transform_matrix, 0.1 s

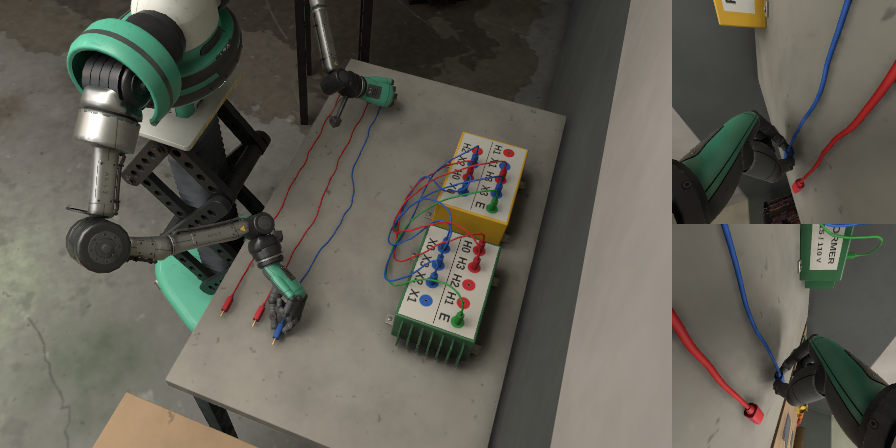R 369 -366 21, 0 -76 -65, 100 0 0, 2, tips 15 34 124, 16 58 125, 7 44 71, -10 40 62, -21 39 56. L 359 394 20, -2 75 -66, -100 -2 1, 1, tips 15 -34 124, 16 -57 125, 7 -43 70, -10 -40 62, -21 -39 56. Base. Camera 667 -858 1209, -19 54 -82, 94 35 1
right matrix: -0.004 1.000 0.002 0.369 0.653 0.004 -0.758 -0.366 -0.758 -0.002 -0.653 0.021; gripper: 0.002; thumb: 0.015 0.034 0.124; index: 0.016 0.058 0.125; middle: 0.007 0.044 0.071; ring: -0.010 0.040 0.062; little: -0.021 0.039 0.056
left matrix: 0.006 -1.000 -0.018 0.359 -0.657 -0.018 0.754 0.394 -0.754 0.007 -0.657 0.020; gripper: 0.001; thumb: 0.015 -0.034 0.124; index: 0.016 -0.057 0.125; middle: 0.007 -0.043 0.070; ring: -0.010 -0.040 0.062; little: -0.021 -0.039 0.056
base: 0.000 0.000 0.000

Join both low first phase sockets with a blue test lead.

right matrix: 0.048 0.999 -0.003 0.375 0.720 -0.037 -0.693 -0.354 -0.692 0.032 -0.721 0.050; gripper: 0.000; thumb: 0.016 0.040 0.122; index: 0.017 0.051 0.123; middle: 0.007 0.044 0.068; ring: -0.010 0.040 0.060; little: -0.020 0.039 0.055
left matrix: 0.054 -0.998 -0.019 0.369 -0.721 -0.052 0.691 0.379 -0.691 -0.024 -0.723 0.053; gripper: 0.000; thumb: 0.016 -0.040 0.122; index: 0.017 -0.051 0.123; middle: 0.007 -0.043 0.067; ring: -0.010 -0.040 0.060; little: -0.020 -0.040 0.054
